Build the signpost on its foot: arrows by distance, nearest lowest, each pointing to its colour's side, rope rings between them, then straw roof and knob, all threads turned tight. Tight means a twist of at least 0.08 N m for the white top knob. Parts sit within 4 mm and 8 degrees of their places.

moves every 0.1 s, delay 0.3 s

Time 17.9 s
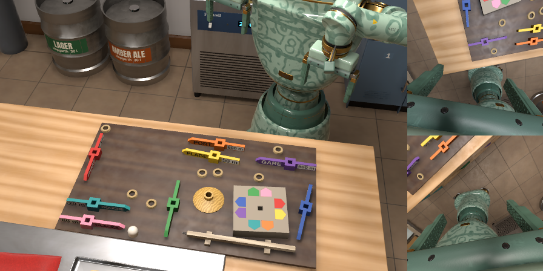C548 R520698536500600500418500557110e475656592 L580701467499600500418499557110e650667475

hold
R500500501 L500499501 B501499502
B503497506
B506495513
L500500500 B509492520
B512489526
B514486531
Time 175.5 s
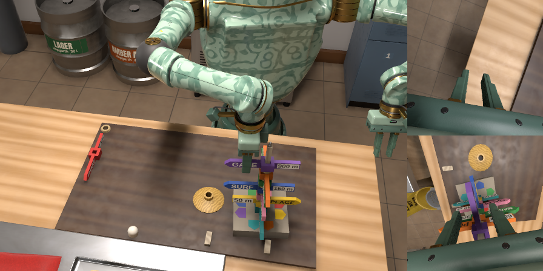C548 R527718423501600500506500600052e470673469 L627749451498593465400500506024e681685520

R455512534505528513500e472504510
R451514538507532515500
R450515540509533515500
R451514541511533513500
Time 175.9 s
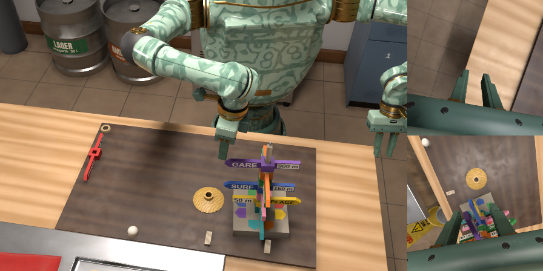C548 R510716433487599504535500594052e457670474 L627749451498593465400500506024e681685520

R452514541513533512500
R453516541514531510500e468506522
R454517541513528508500
R455519539511524506500
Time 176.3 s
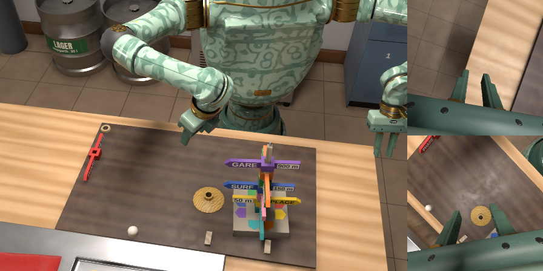C548 R492722448476594524571500571052e447672479 L627749451498593465400500506024e681685520

R456522538510520504500
R456525537509517503500
R457527536507513502500
R458528535506510501500
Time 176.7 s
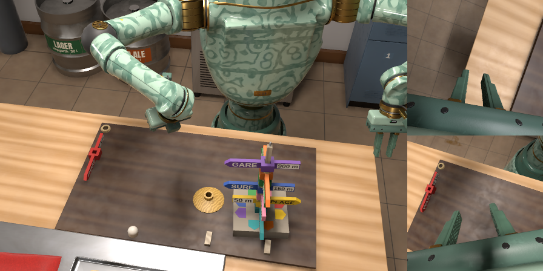C548 R472729465481585550593500536052e432676491 L627749451498593464400500506024e681685520

R458529534505509501500
R458529534504508501500
R458530533504507501500
R459530533504507501500
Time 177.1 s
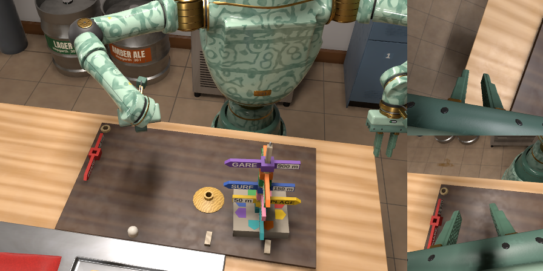C548 R453740480491578562599500515052e420684507 L627749451498593464400500506024e681685520

R459529533503507501500
R462526530503506500500
R466523526503505500500
R476517518502504501500
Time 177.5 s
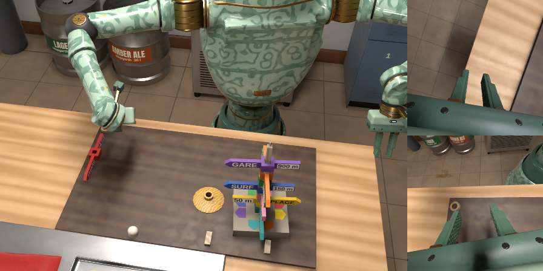C548 R433755496499574568600500502052e413691527 L627749451498593465400500506024e681685520

R486510511501502501500
R494504505
hold
hold
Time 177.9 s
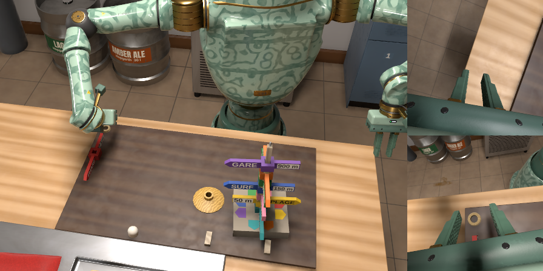C548 R421764506504571570600500495052e412692532 L627749451498593464400500506024e681685520

hold
R500506499
R499512499500501500500
R499518499 L500500500
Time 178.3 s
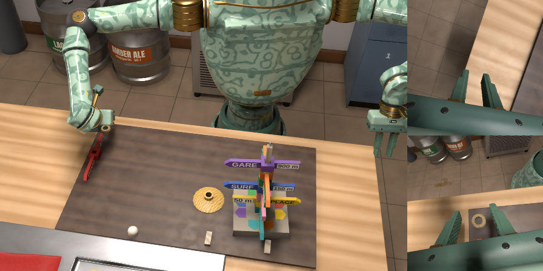C548 R420765507504571570600500495052e412692533 L627749451498593464400500506024e681685520

R500521499
R500518500
R500512500
R500506500
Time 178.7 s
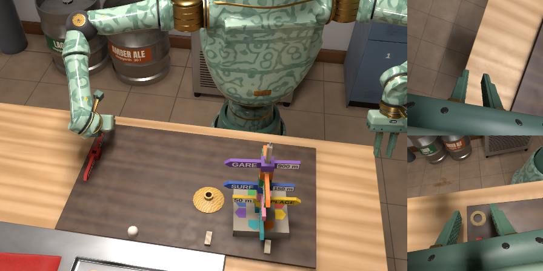C548 R419771506504571571600500494052e412692530 L627749451498593464400500506024e681685520

hold
hold
hold
R500499501500500500471
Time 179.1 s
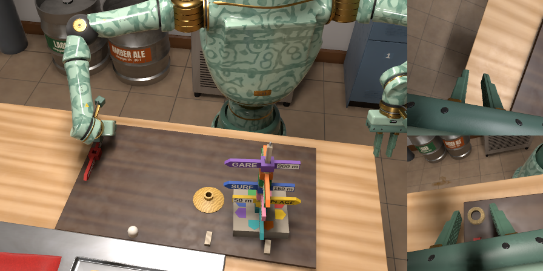C548 R420776506504571571600500494052e413693526 L627749451498593464400500506024e681685520

hold
hold
R500500500
R500496500
R500489500500500501493
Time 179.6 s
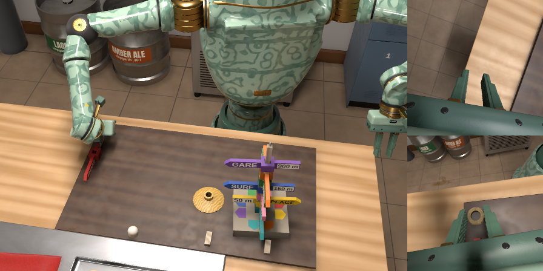C548 R420776507504571570600500494030e413693526 L627749451498593464400500506024e681685520

R504478498
R510466494500502500500
R522462487500505499500
R536466478501509499500
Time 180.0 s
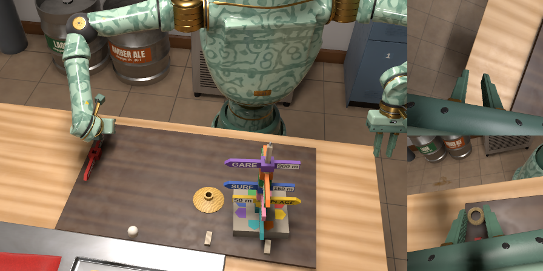C548 R420771506504571570600501494030e412692529 L627749451498593464400500506024e681685520

R545469471501511500500
R549471469501512500500
R549471469500512499500
R549471469500512499500
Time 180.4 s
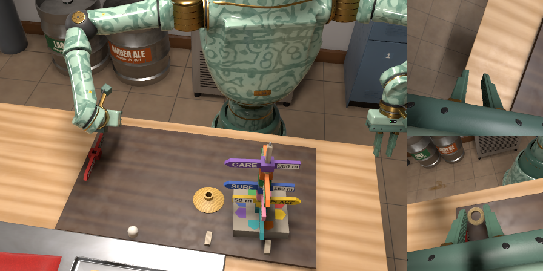C548 R431757499510571569599501484030e412691529 L627749451498593464400500506024e681685520

R549471469500512500500
R549472469500512500500
R549472469500512499500
R549471469500512499500
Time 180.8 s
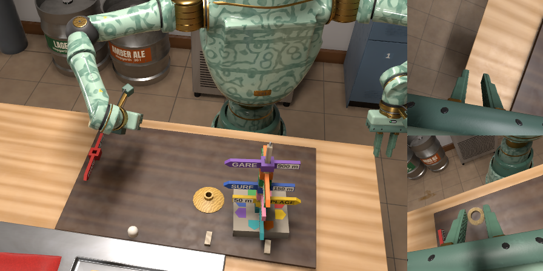C548 R452745485522571567595501468030e415689517 L627749451498593464400500506024e681685519

R549471468500513499500
R549471468500513499500
R549472469500512499500
R549472469500512499500
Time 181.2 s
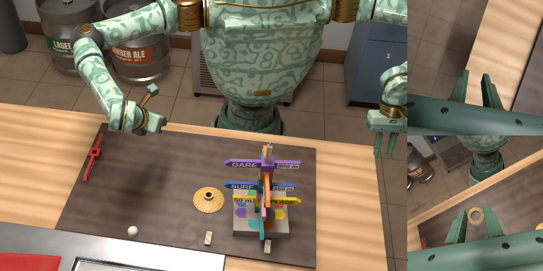C548 R473733472533571562588501452030e421687504 L627749451498593464400500506024e681685519

R549472468500512499500
R549471467499512500500
R549471468499512500500
R549471468500513499500
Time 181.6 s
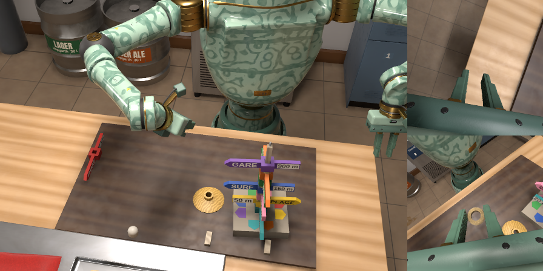C548 R493721458543571556578501438030e430686492 L627749451498593464400500506024e681685519

R549471468500513499500
R548472467499512499500
R548471467499512499500
R548472468500512500500
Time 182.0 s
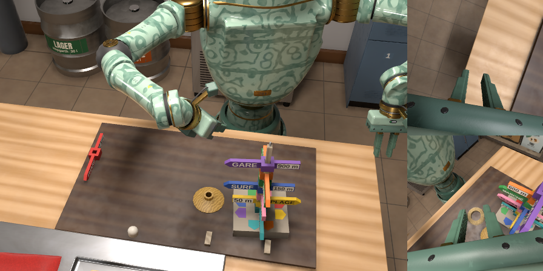C548 R516707442553571546565501424030e448682477 L627749451498593465400500506024e681685520

R544476471500511500500
R538483475499510500500
R526494482499508499500
R514505490
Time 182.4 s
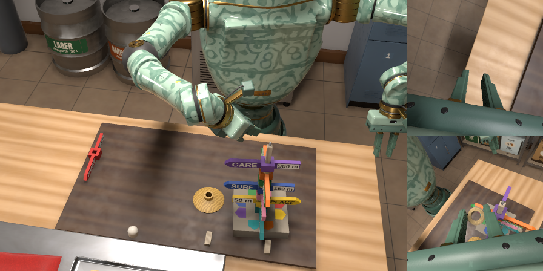C548 R534696430559571538553501415030e462677470 L627749451498593465400500506024e681685519

R505509496
R502506499500501500500
R500501500
hold
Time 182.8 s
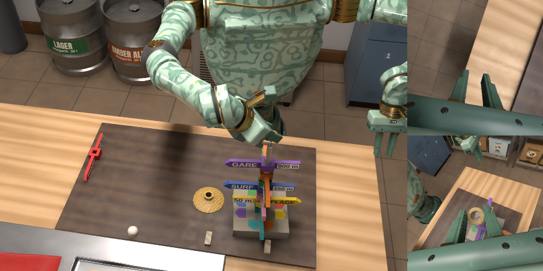C548 R544696424563571533546500411030e475675467 L627749451498593465400500506024e681685520

hold
R499502499
R498506499
R498509499
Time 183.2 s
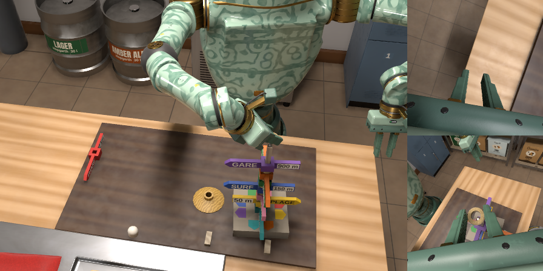C548 R544696423563571532545500411030e474676467 L627749451498593464400500506024e681685520

R499510500
R500512501
R500513501
R500519500
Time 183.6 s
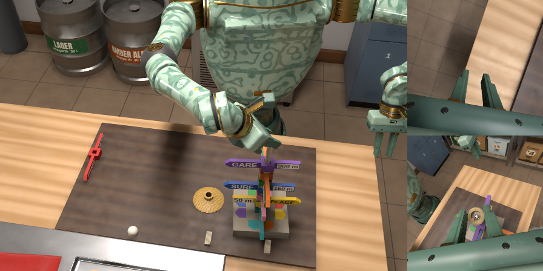C548 R543700423563571532545500411030e474678467 L627749451498593465400500506024e681685520

R500525500
R500524500
R499520500
R500514501
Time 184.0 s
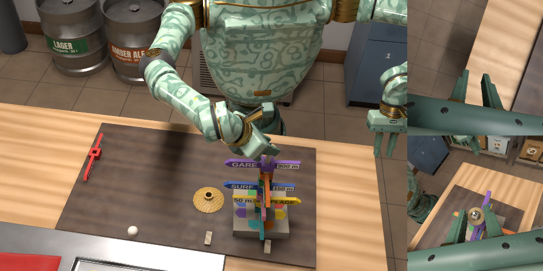C548 R543708423563571532545500411030e472683467 L627749451498593465400500506024e681685520

R500509501
R500504501
R500501501500500500514
hold
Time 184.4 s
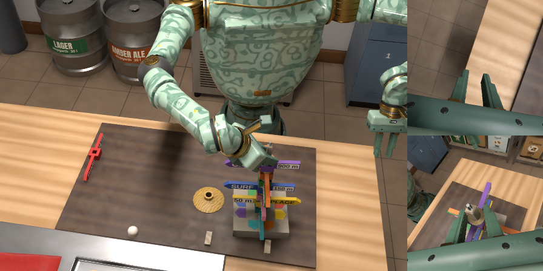C548 R543715423563571532545500411030e471686467 L627749451498593465400500506024e681685520

hold
hold
hold
hold
hold
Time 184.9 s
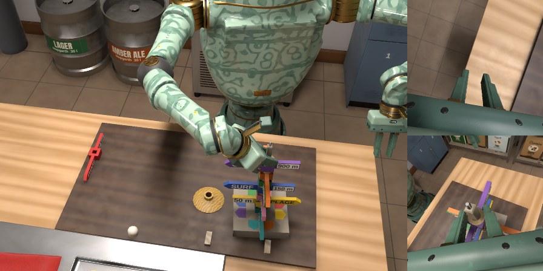C548 R543716423563571532545500411043e471687467 L627749451498593465400500506024e681685520

hold
R494497497
R487493494
R477489491
R468485489500500500490
R460486497
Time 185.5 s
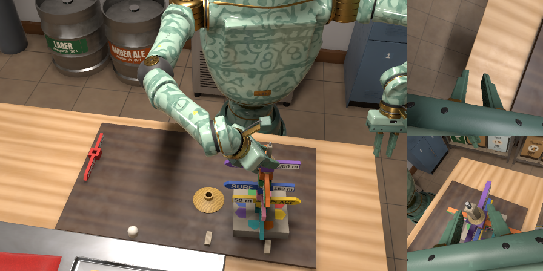C548 R541715422563571532545500411044e471685467 L627749451498593465400500506024e681685520

R455490507499499501500
R450499517498497502500
R448507522498494504500
R448516525497491506500
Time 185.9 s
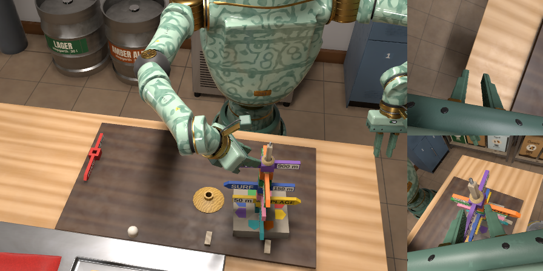C548 R529710419563570532545500411034e467682468 L628749451498593465400500506024e681685520

R449522525495489508500
R448526525494487509500
R448528524494486509500
R449529523493485509500
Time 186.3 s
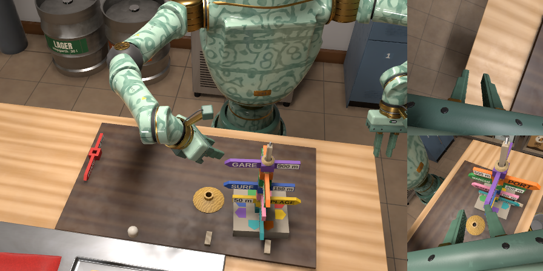C548 R507713427557575534552499414034e450682476 L627749451498593464400500506024e681685520

R449530522492485509500
R449530522492486509500
R449529522492486508500
R450529521491486507500
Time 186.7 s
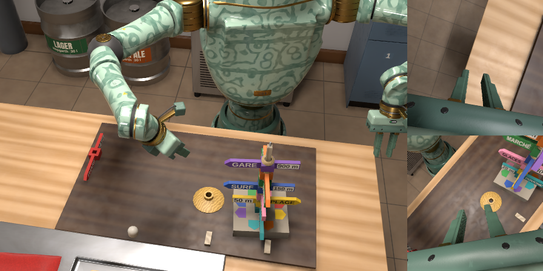C548 R482726438537586535570499428034e433682489 L627749451498593465400500506024e681685520

R450529521491486507500
R450528521491486507500
R450528521490486506500
R450528520490486505500
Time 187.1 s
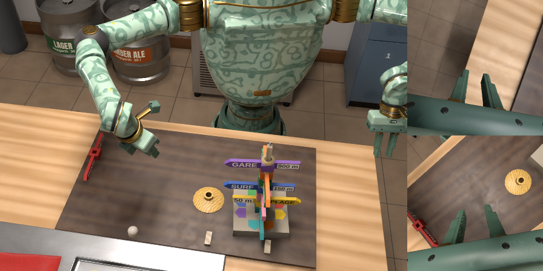C548 R463738447523593530581499442034e425684499 L627749451498593465400500506024e681685520

R451528520490486505500
R452527519489486504500
R453526519489487503500
R459523517491489503500
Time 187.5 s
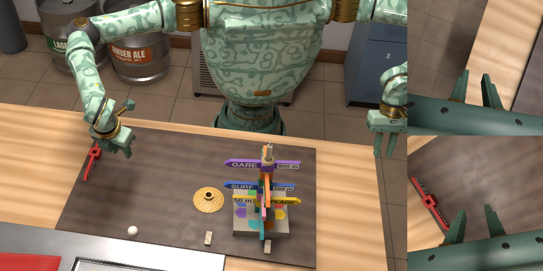C548 R439752456508598518593499463034e415689519 L627749451498593464400500506024e681685520

R467519514492491502500
R477513509494493501500
R486507506497496501500
R493503503
